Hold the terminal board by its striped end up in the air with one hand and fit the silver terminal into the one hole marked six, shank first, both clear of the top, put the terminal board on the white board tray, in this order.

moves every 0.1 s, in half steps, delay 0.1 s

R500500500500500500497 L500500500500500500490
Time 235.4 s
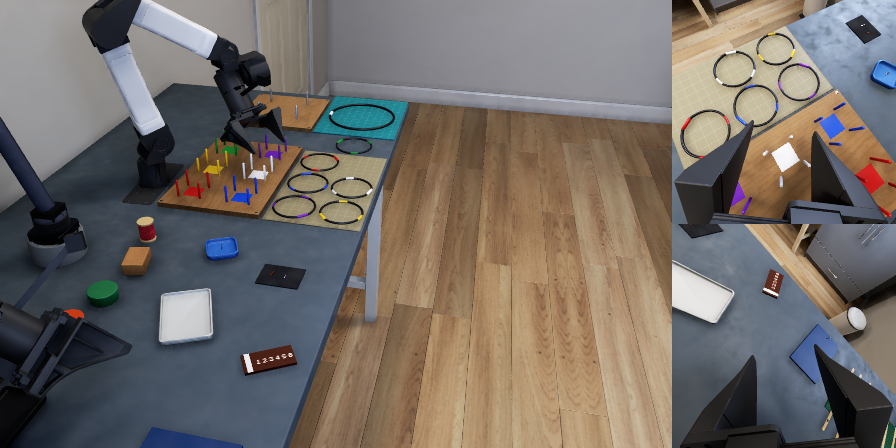C532 R429645405571570509558450436075 L464647568546575453419513443075

R503498501496494501500 L506496493506510498500
R510496503491484505497 L513492482512526493481
R516492503484474508500 L524486472521544488500
R521488505478468508500 L530482465526558484490
R524486506474462510500 L531482458530564482500
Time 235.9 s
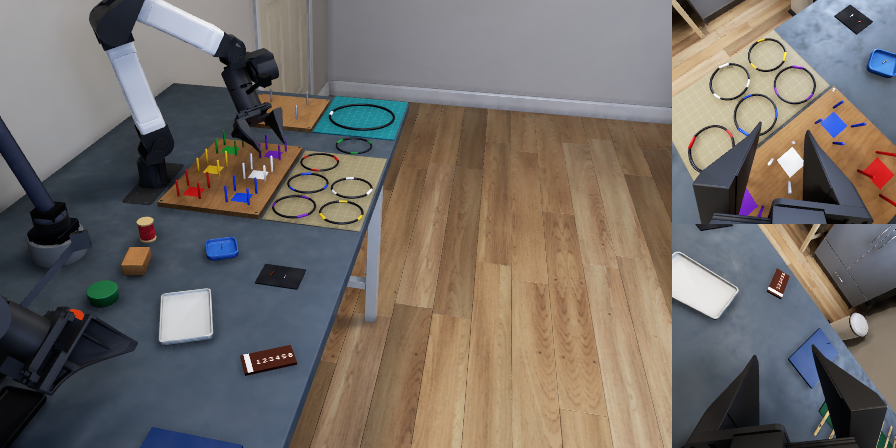C532 R430645405567573512566448445069 L466645564541577451411522460047

R526488507474458510495 L530484455529566481491
R527490505474456510500 L527488452529568481500
R528492507473456508497 L526490450527568481491
R528494507473456508500 L525494448526568479500
R528496507473454508497 L525496448524568478490
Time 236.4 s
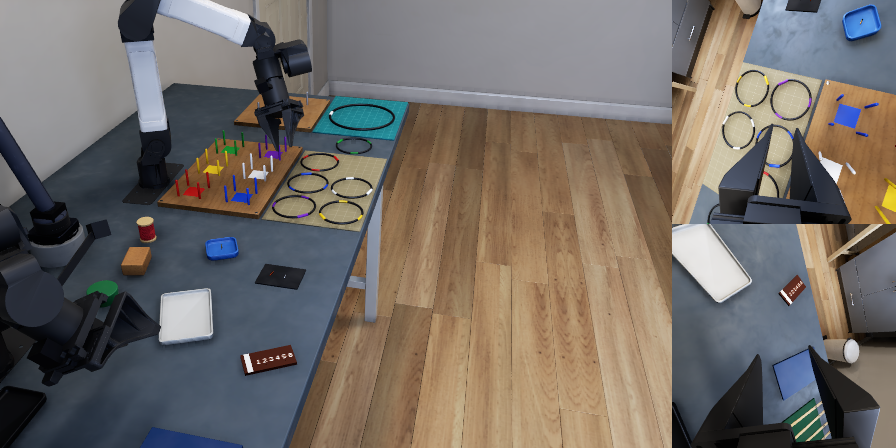C532 R437642407556581518583445486061 L474642552527583451411541521028

R530500506473454508500 L523498447524570478500
R531500510473454508500 L521500443524570478500
R530502510475454507500 L517502438522568479500
R528502511475454507500 L517502438520568480500
R530504510477452507500 L515504437519570478500
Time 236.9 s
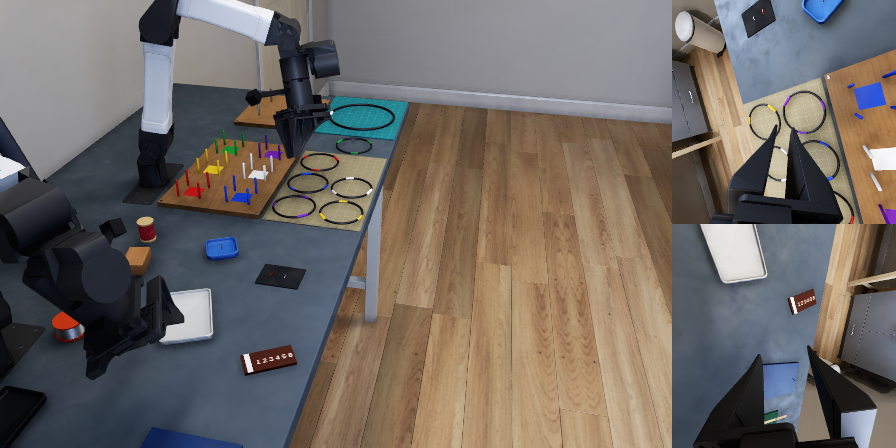C532 R443642410545587519583451527058 L479641538516587453445547569018

R530506512477452507500 L512508436519570478500
R533508513477452507500 L508510431519572478500
R532510516477452507500 L508510431518570478500
R532510516479452506500 L506510430516570479500
R531512514479452506500 L502512426515570477500
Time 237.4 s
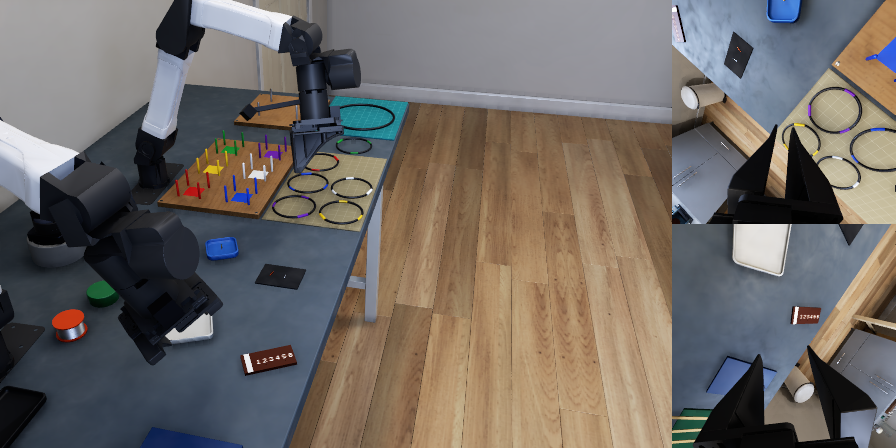C532 R449644413535592519569461561058 L481642524509590458494543590018

R531512514479452506500 L499514423515570477500
R532514516479450506500 L497518424516572479500
R533516520479450506500 L497520424514572480500
R531520520481450505500 L495522425514572480500
R531522520481450505500 L491522424514572480500
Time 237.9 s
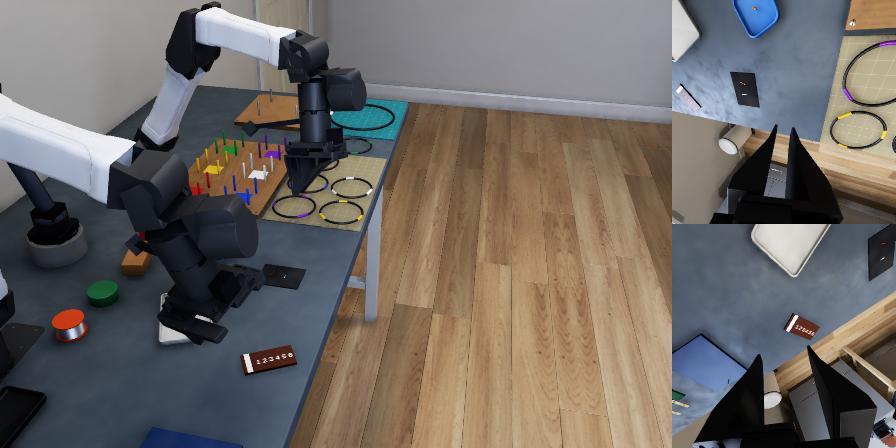C532 R456647416525596515541475588058 L481645506504593464550530581018

R531524520481450505500 L486522422514572480500
R531526520481452507500 L482526423512572481500
R527530522481452507500 L478530425512572481500
R527534520482456504500 L480532429513572482500
R528538517484458502500 L481534432513572482500
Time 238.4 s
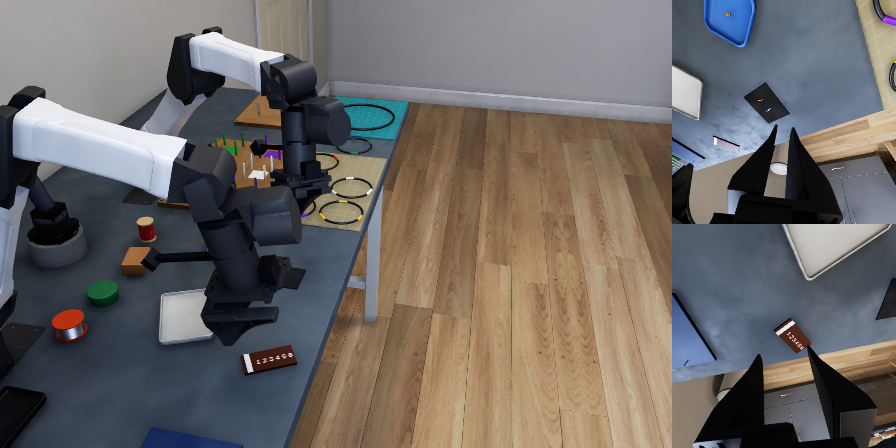C532 R463653421517598508502491600058 L478650487501596471593510537018

R525542514486462503500 L486540441513568484500
R516548509489466504500 L489548455515562488500
R508546505491470505500 L494550466514554491500
R508540503493474503500 L495546474512548493500
R504536505493480505500 L496538482511538496500
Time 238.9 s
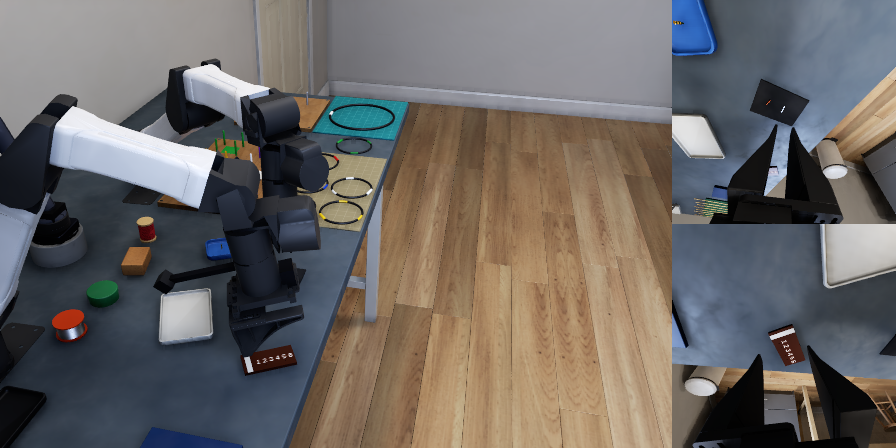C532 R467660423513599504479498598058 L476658477500598478600499494018

R500532504494484507500 L497530486509528496500
R499528503496488506500 L497522493507518497500
L497516497
L498510501504506500500
hold
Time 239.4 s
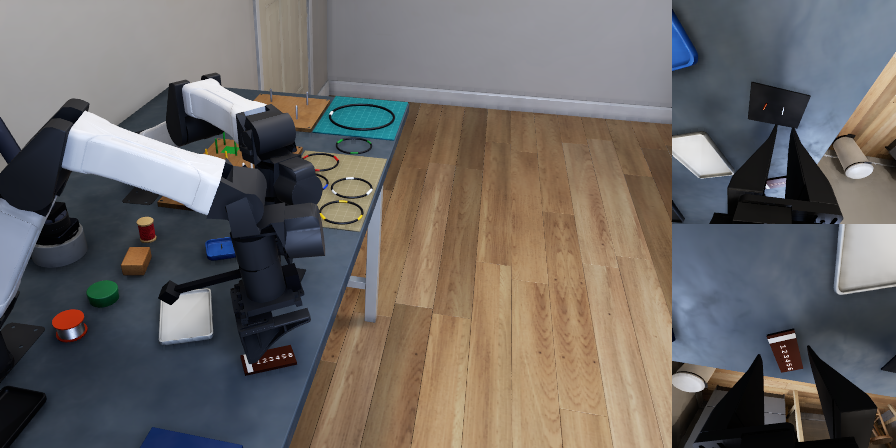C532 R467664424511599503471501596058 L476662474499598482598497479018

hold
R498514501 L498510501502502499500
R496526500498494505500 L503514501497502503500
R490542497497492508500 L503516503493502505500
R490548497497490510500 L500510500491504504500
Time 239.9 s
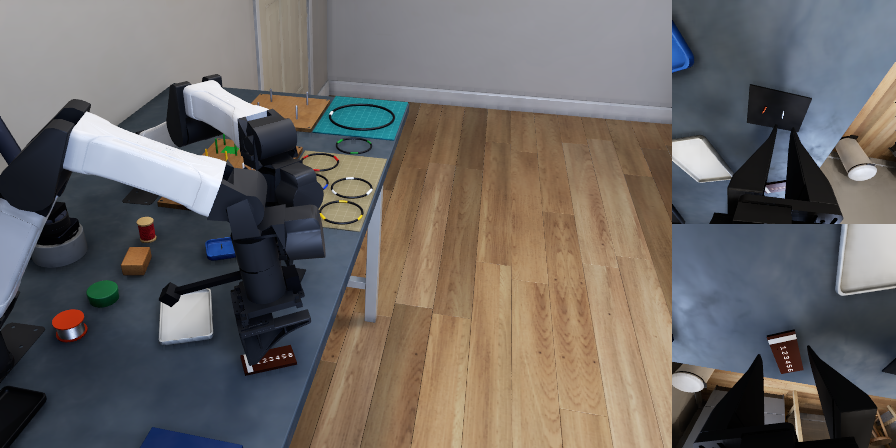C532 R467665423511599503469501595058 L476665475497598482598499478018

R492546497497492510500 L504502499490502502500
R496538500 L507498497
R496532501 L510494498
L508488499
hold
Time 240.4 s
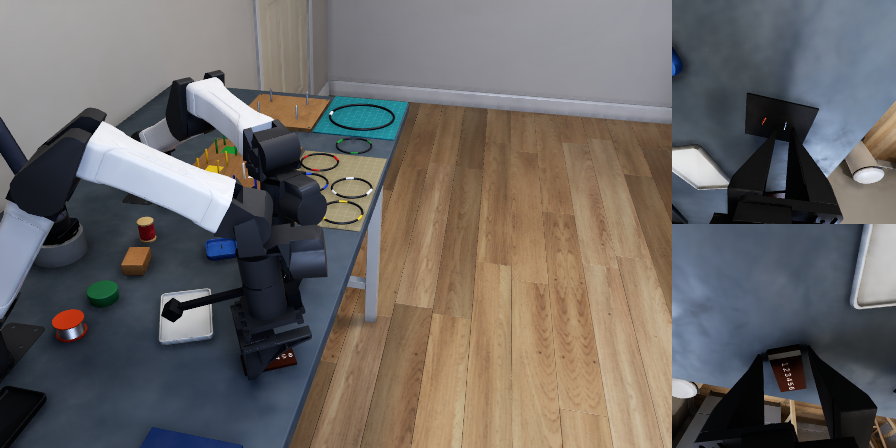C532 R466672423507600502466500594058 L476670475494598480597501477018

hold
L504488499
hold
hold
L506486498495502498500
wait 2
L500496494496500500500
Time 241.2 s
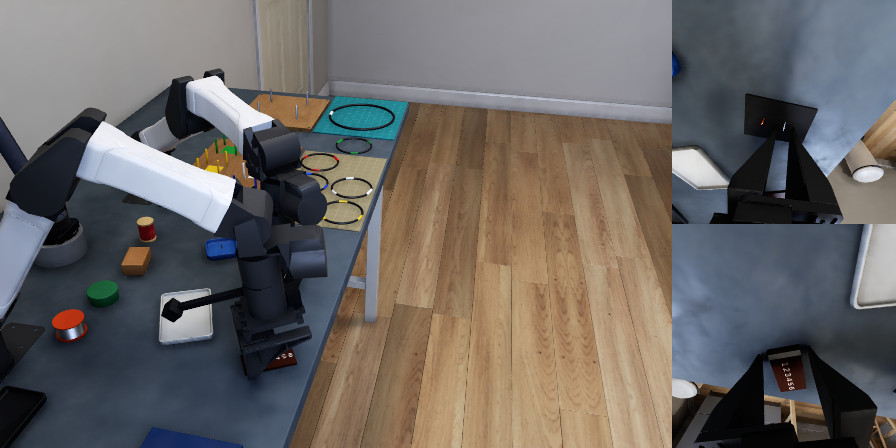C532 R466672423507600502466500594058 L476670475494598480597501477018

L496506491496502501500
L497508493
L500508494497500503500
L500510496
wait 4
L500508494
L498508490
hold
hold
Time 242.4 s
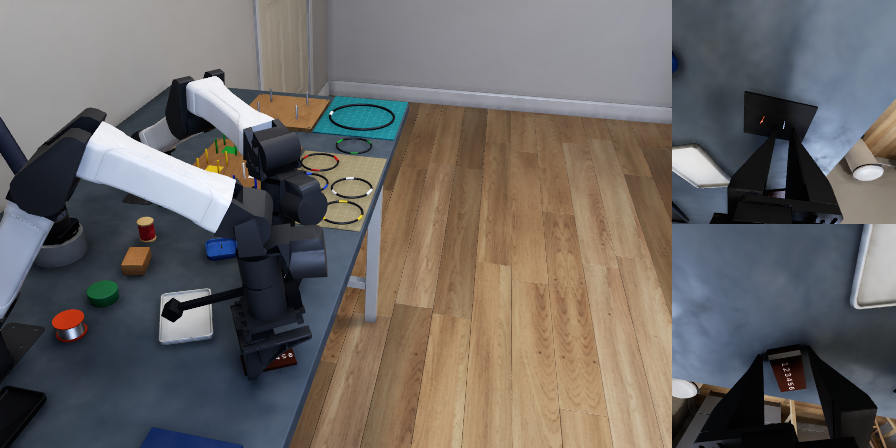C532 R466672423507600502466500594058 L476670474494598479597501476018

L497510499499500503500
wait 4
L499492496497500499500
L500476494494500496500
L502474495
hold
hold
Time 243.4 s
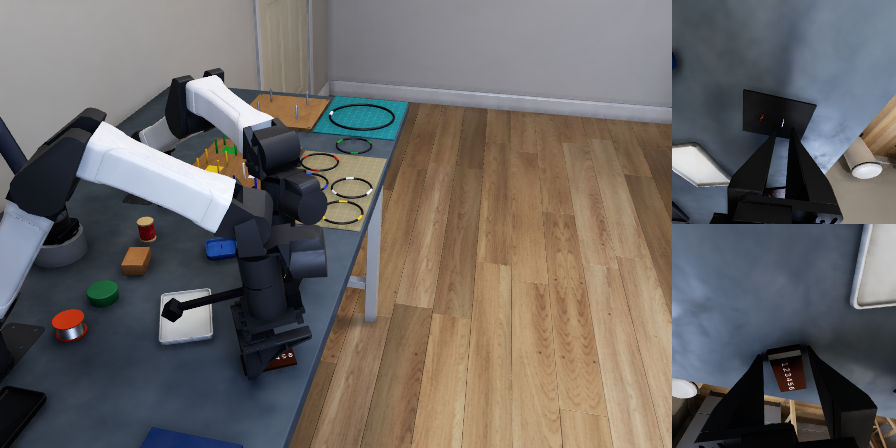C532 R466672423507600502466500594058 L476669474495597478597500476018

hold
L502478493
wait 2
L497492499500500500500
L493504503503500501500
L494508502503500503500
L496510501
L496510501
hold
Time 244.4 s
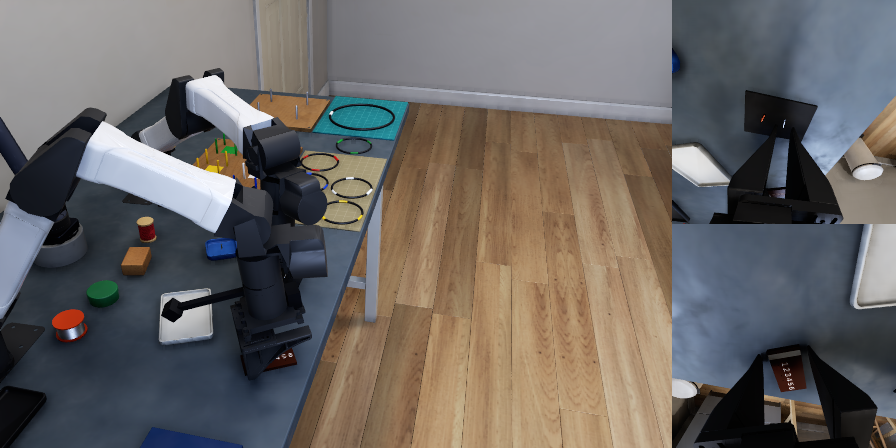C532 R466672423507600502466500594058 L475669474494598479597501476018

hold
hold
L496512501
hold
hold
L495516504503500503500
L495520504
L493522505506500504500
L493522505
L493522505
L494522507506500504500
L492524507
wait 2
R498518501499498503460 L492524507506500504482
R498518501499498503460
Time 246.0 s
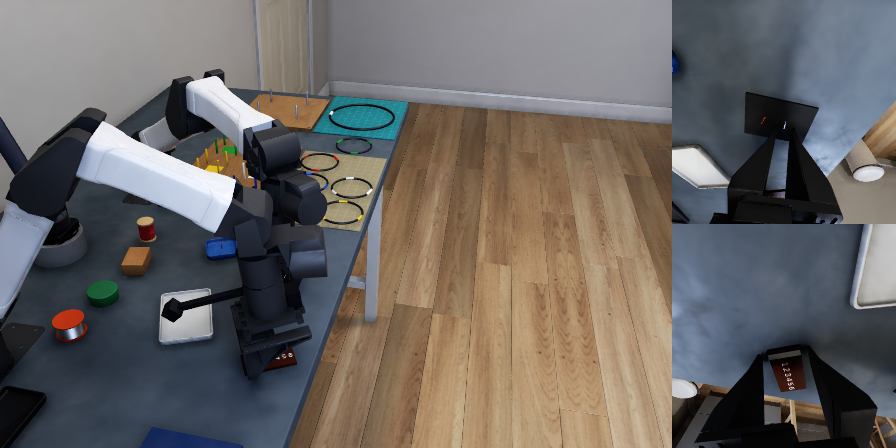C532 R466672423507600502466500594058 L475670474494598479597501476018

R497518499499498503460
R497518499497498503490
R497518499497498503490
R497518497497498503490
hold
R497518499
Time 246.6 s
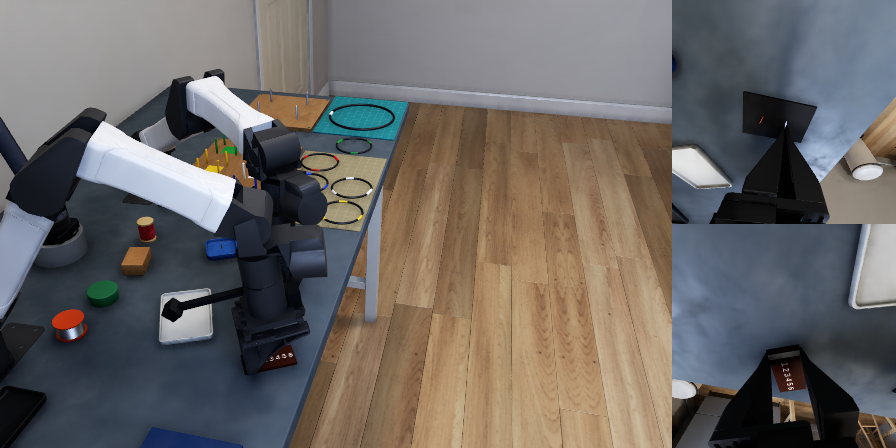C532 R466672423507600503466500594038 L476670474494598479597500476002

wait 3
R501486497497490499500 L500490500491494499500
R506454498496482495500 L509456490476490492500
R505428496495472491500 L509426479459486488500
R507408497495464487500 L513404472447482484500
R508398499496454482500 L515394460435480480500
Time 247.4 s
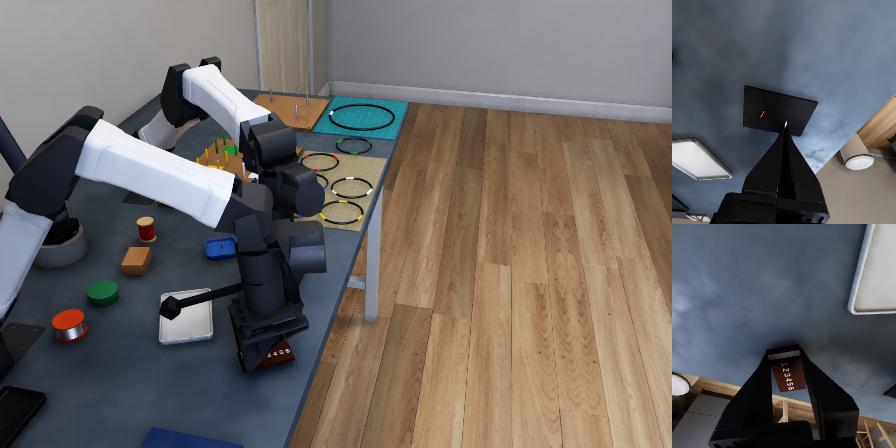C532 R465668423506600502458501591038 L476667473498595469598496481002

R504396499494444483500 L513396450428480480500
R495408498492440486500 L500402438425486483500
R487424499492440490500 L486408435429490486500
R485434499490440491500 L478406442428494491500
R483436500489440489500 L470400449428498491500
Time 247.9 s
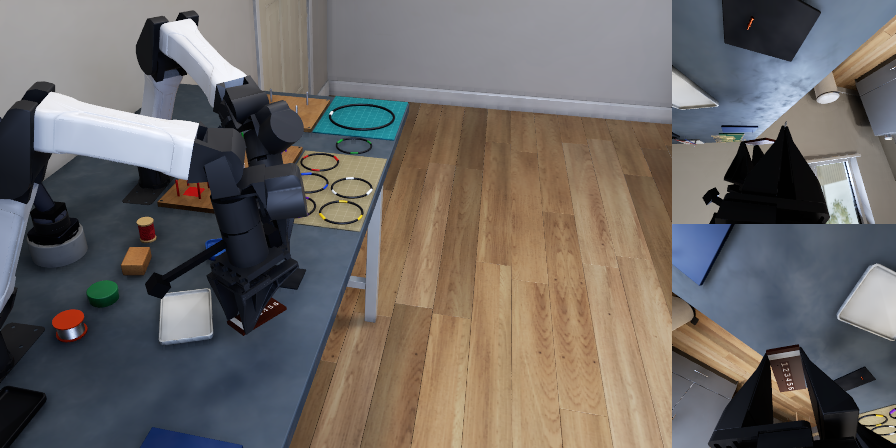C532 R465650422514599503425509566038 L478645460518565426597476502002

R483440500489442489500 L458392456428506491500
R483444500490448491500 L448390464430512490500
R485450499491452493500 L443398472434516491500
R484454502491456493500 L442418477441518492500
R484460502491462493500 L447454473450520493500
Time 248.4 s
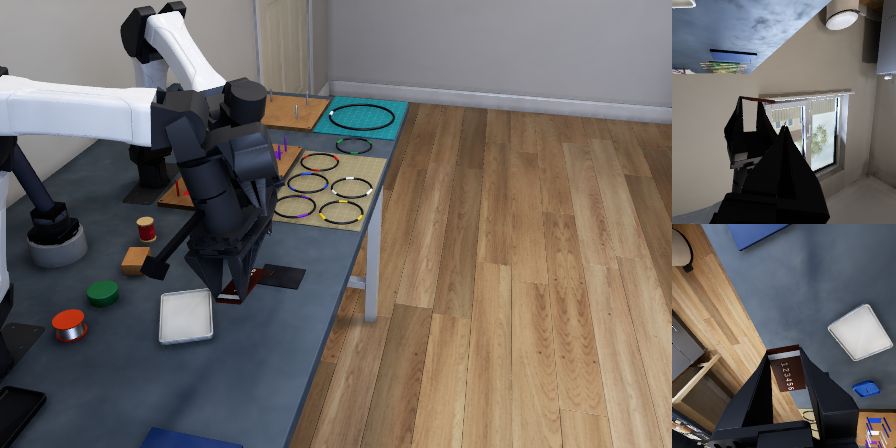C532 R463638422520598503406519527038 L471624451519515403595473514002

R484464504492466495500 L452484469459520494500
R488468502492470497500 L460508468468520495500
R488474502494474496500 L465524470477518496500
R491476504494480496500 L471530479484516497500
R491478504496484495500 L475528486489512500500
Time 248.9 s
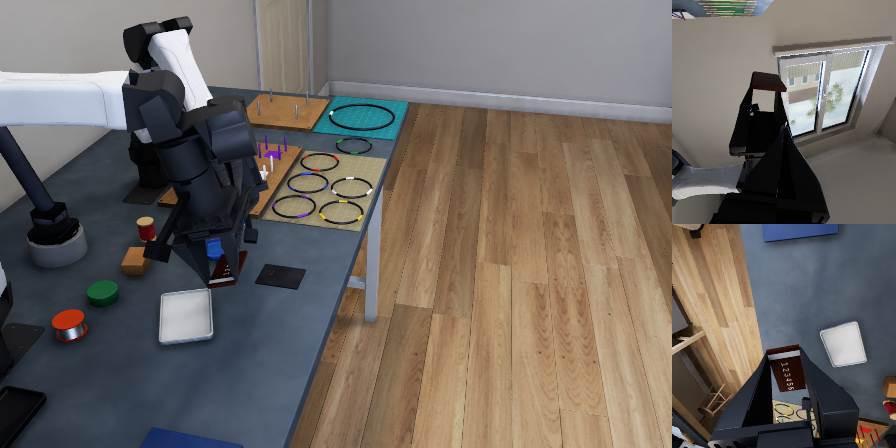C532 R461631422523597504403523501038 L463618444505482402595471510002

R491486504497488497500 L482522492
hold
L490516497501504502500
L491516499
hold
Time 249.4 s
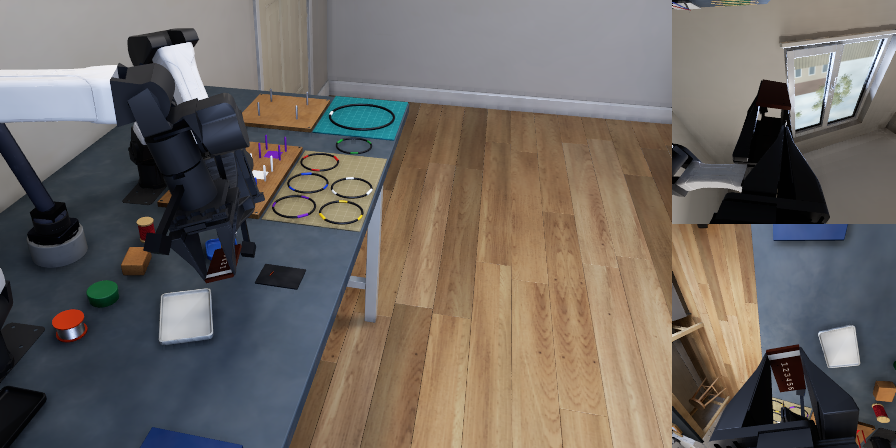C532 R460629423525597504403525494038 L460619442501476403595470508002

hold
R498496501 L492512490499502503500
R501496502499500498500 L492508484496502501500
L492510479494502502500
L495506481
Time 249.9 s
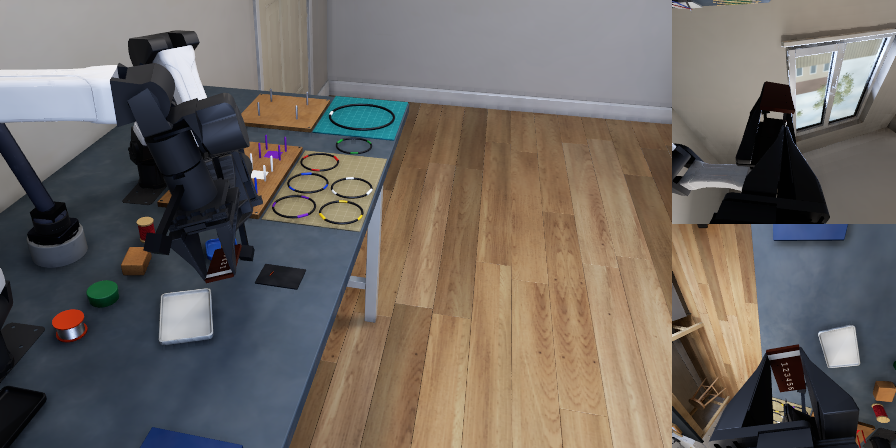C532 R460629423525597504403525494038 L459620441500476403595470508002

L496502484494502502500
L497496486
hold
hold
hold
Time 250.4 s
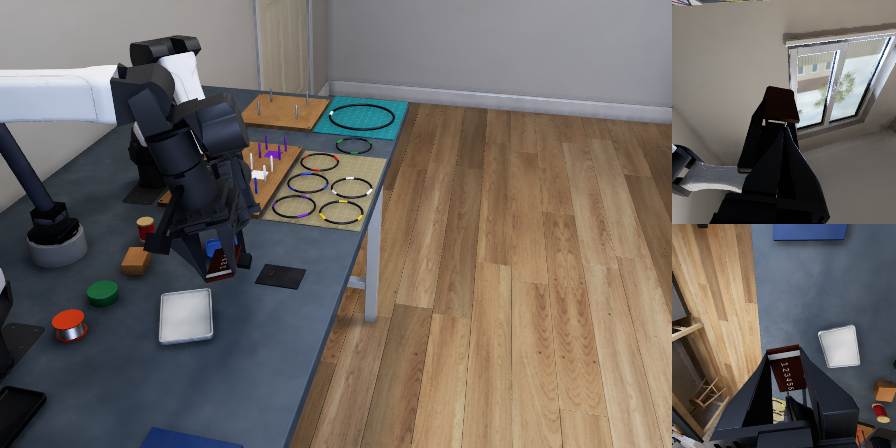C532 R460629423525597504403525494038 L459621439499474403595471507002

L500500494
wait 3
R503496501499496498500 L503502497499498503500
R503494501497492499500 L506506498501498504500
R503492503 L504512499504498505500
R503492501499496496500 L501516497507498506500
L506514498
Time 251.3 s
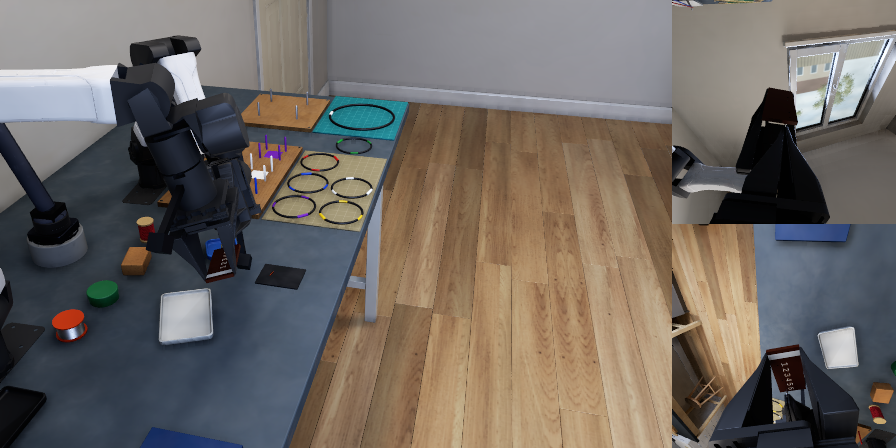C532 R461629423525597504404525491038 L459622439500475403596472508002

R503492503 L510514498505496507500
L509512496505494507500
L509512496
hold
L509512496505494507500
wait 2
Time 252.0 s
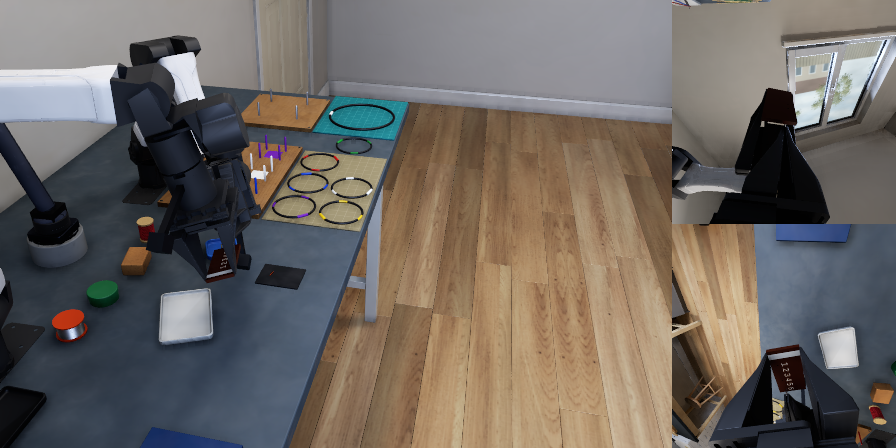C532 R461629423525597504404525491038 L459622439502474403596472509002

L513514500
L512514498505494507500
L512512498
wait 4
R499492503503504497500
R497494503504512499500
hold
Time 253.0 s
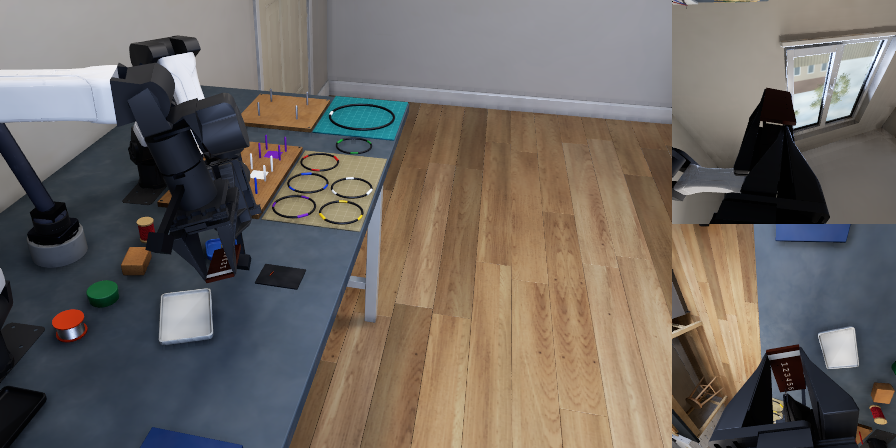C532 R460629423525597504403525494038 L460622439503474403596473510002

R499494503503506497500 L512512498
L512512498504494505500
L512512498
hold
L510514498505494507500
hold
L515514501
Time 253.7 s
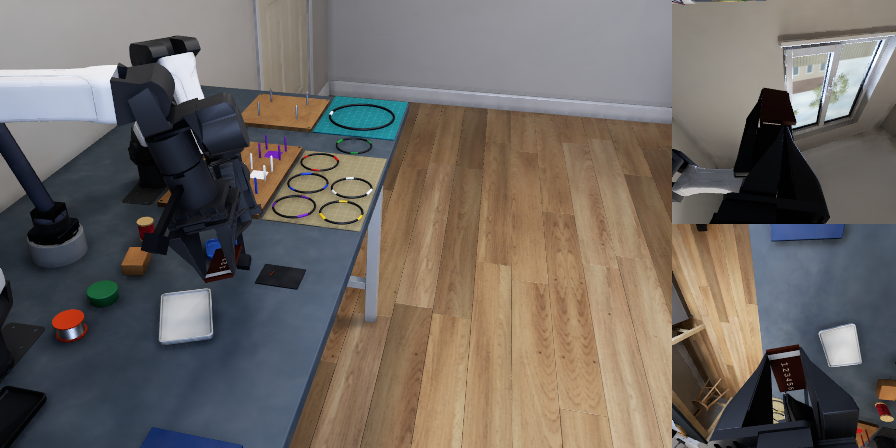C532 R460629423525597504403525497038 L461622439504474403596473511002

L515514501504494505500
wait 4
R497494503503508497500
R494494502504512499500
R496494501504510499500 L513514500505494507500
L513514500
R500492504501502497500
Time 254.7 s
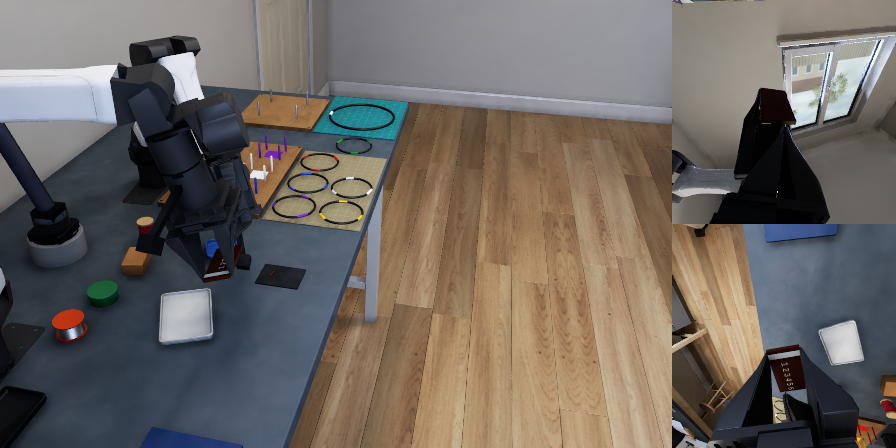C532 R460629422525597504403525502038 L461622439505474404596473512002

L513516500504492505500
hold
L516516503
L513516501
L511516500505494507500
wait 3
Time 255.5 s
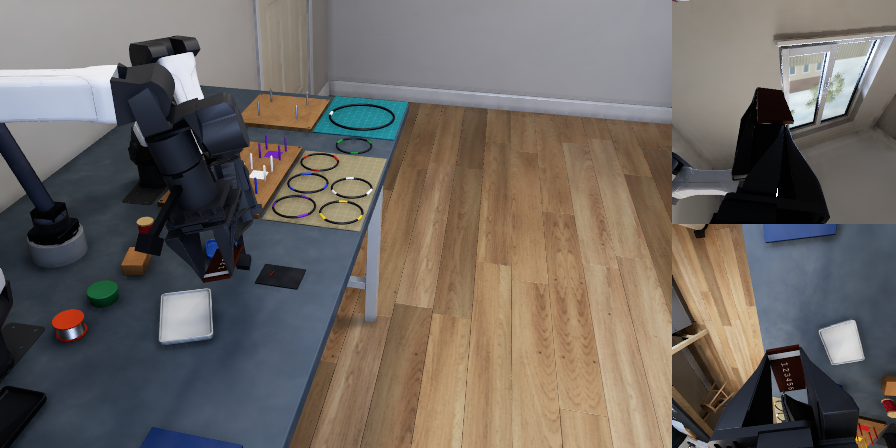C532 R460629423525597504403525503038 L462621439507474404596474514002

R499494503501504497500
R497494503503508497500
L506516500506498504500
L502516499506500504500
L497518499506502504500
L497518499508502503500
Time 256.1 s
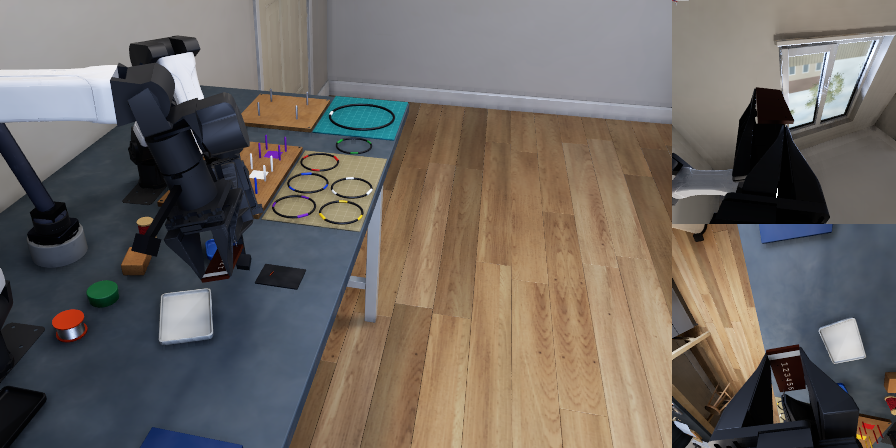C532 R459629423525597504403525506038 L461621439506474404596474513002

L498516501507504502500
L498518501
hold
L497516499506502504500
hold
hold
L497516499506504504500
L496516500505504502500
L495516498
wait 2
R503492501 L500522500508502503500
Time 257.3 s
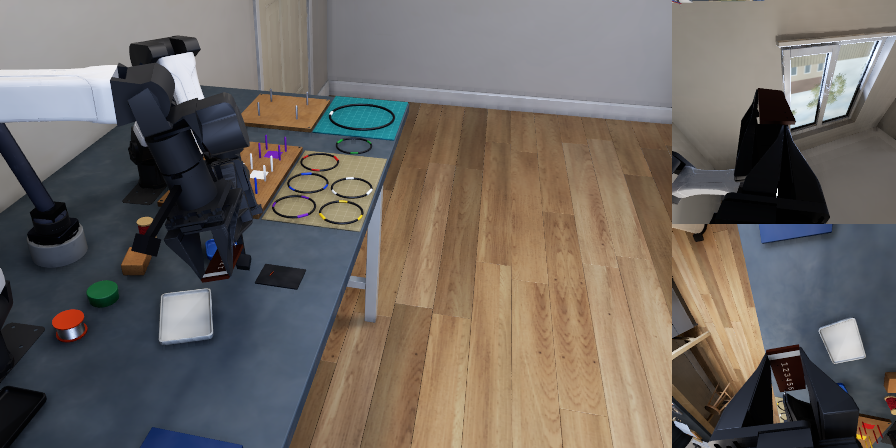C532 R459629423525597504403525506038 L461622439505474404596474512002

R505490502 L502530499508500503500
R506488504502500493500 L502548499513500506500
R508486503 L503560501515500507500
L503562501
L503562501
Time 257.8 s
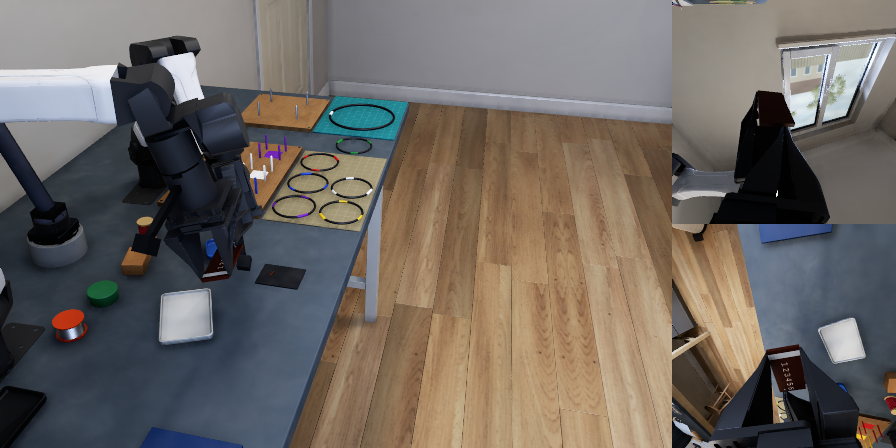C532 R459629423525597504403525506038 L461623439505475403596473512002

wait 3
R505488502502500495500 L503546501511500507500
R504492500500500496500 L504532499508500505518
L504530499
L504530500508500503500
hold
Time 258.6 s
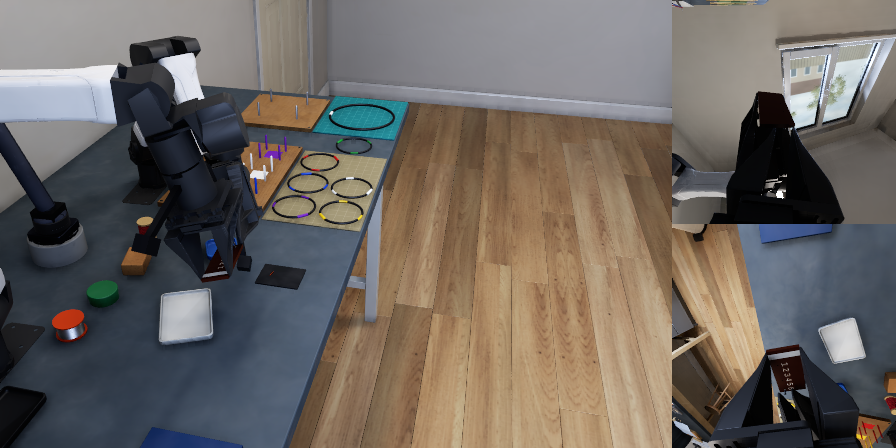C532 R459629423525597504403525506038 L461623439505476403596474512020

L501520504
L498496524500500500500
L499472549497498499500
L520466576502492499500
R503494503501500497500 L546464589506484500500
R497506516502498499500 L574472594510476503500
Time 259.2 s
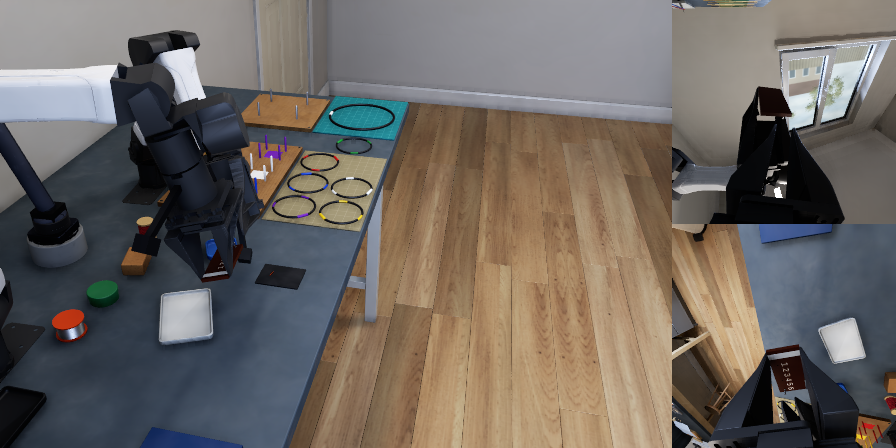C532 R459629423525597504403525506038 L464621448509477403595474515020

R488524530503496503500 L591482594513470506500
R474546544505492509500 L594484584513470506500
R460560553507490512500 L588484574510472505500
R450568560506490515500 L574486566508476505500
R444572562504490516500 L566484561508480503500
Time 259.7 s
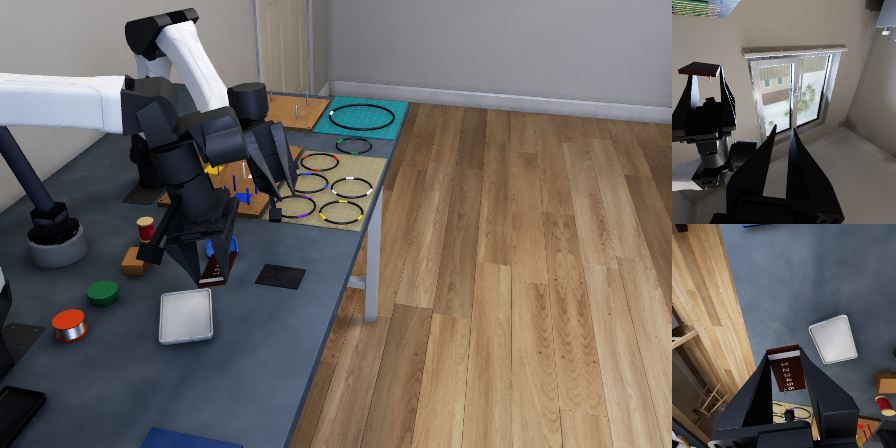C532 R454639430517598507401517502038 L483619467530487406592476532020

R444574555504490516500 L552478553504482500500
R446572544503492514500 L539474541503486497500
R451572535501494515500 L524474525500490496500
R459572528501494515500
R470566522500496513500 L509480507
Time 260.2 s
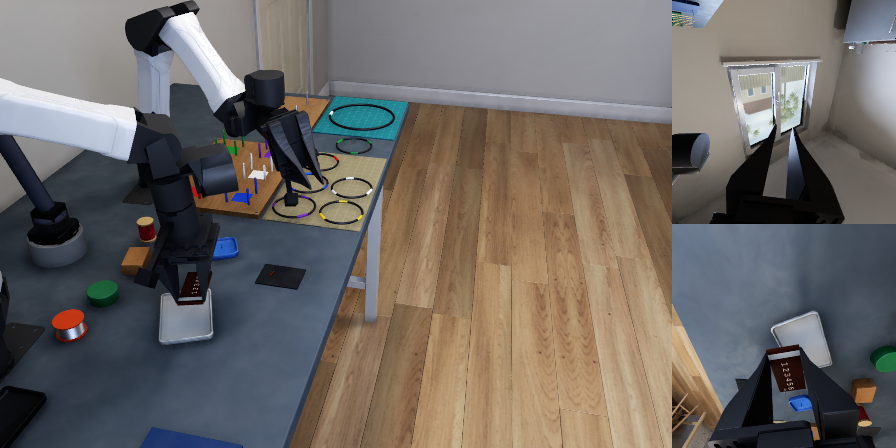C532 R442656441503600509400504495038 L491619476540493409589478540020

R478560515500498511500
R483552511499498509500
R488540509
R492526507
L506480504499498496500
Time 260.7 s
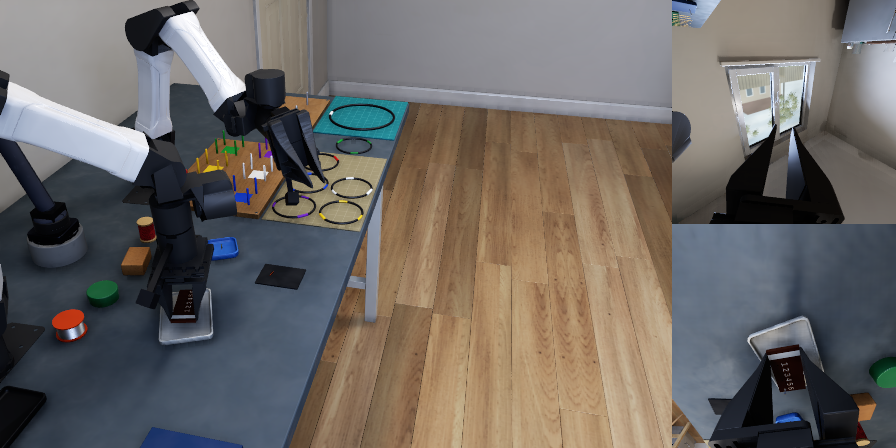C532 R439666443498600509400499493038 L492619476540493409589478540020

hold
hold
R496516500501500504500
R497524497503502503500
R497528497
R499524496
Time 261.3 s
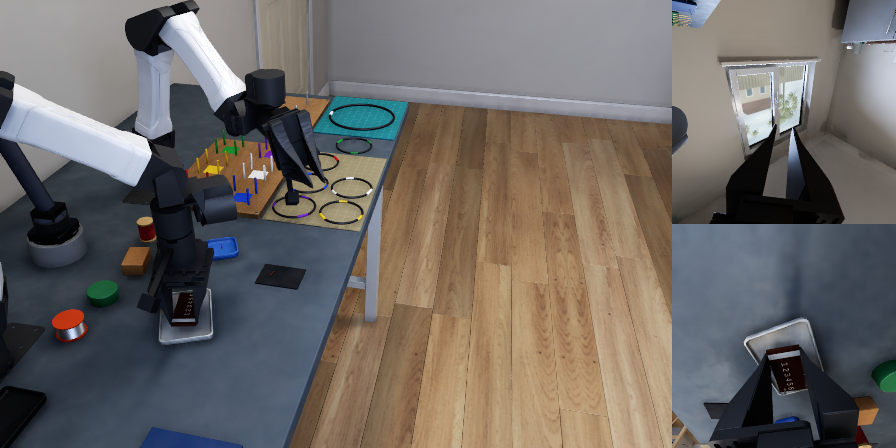C532 R438668443498600509400498493038 L492619476540493409589478540020

R499520496
R497518499
hold
hold
R498506501501500502512
